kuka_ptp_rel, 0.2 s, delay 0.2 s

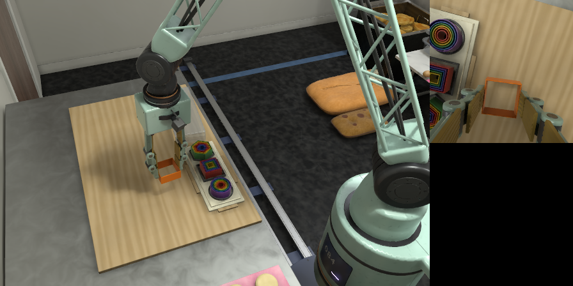R joints 34 23 124 1 31 48, 525 -333 107, 3 -1 -100, 99 11 2, 59. Torso joints 23. Base. Camera 683 443 925, -27 -68 -68, -93 35 1

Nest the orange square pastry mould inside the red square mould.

PTP_REL {A1 3.09, A2 -1.84, A3 3.94, A4 0.25, A5 -2.35, A6 -1.08}
GRIP(49.2)
